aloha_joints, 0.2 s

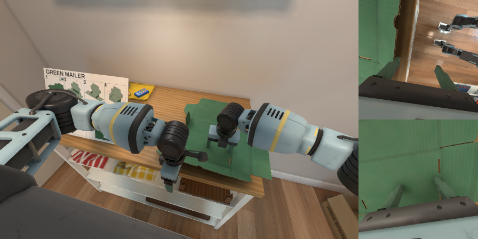R joints 99 15 -96 78 76 -76 65, 547 -54 16, 11 0 -99, 1 -100 0, 80. L joints 100 31 -98 120 77 -83 -2, 365 94 42, -1 1 -100, -100 3 1, 90. Torso joints 461. Base. Head 15 44. Camera 156 21 532, 70 19 -69, 26 -97 0
[1.752, 0.535, -1.717, 2.086, 1.344, -1.452, -0.028, 0.82, 1.729, 0.268, -1.682, 1.357, 1.330, -1.328, 1.127, 0.73, 0.461, 0.000, 0.000, 0.000, 0.262, 0.769]

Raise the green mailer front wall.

[1.789, 0.524, -1.676, 1.997, 1.406, -1.473, -0.115, 0.82, 1.706, 0.271, -1.687, 1.347, 1.327, -1.301, 1.116, 0.73, 0.460, 0.000, 0.000, 0.000, 0.262, 0.769]
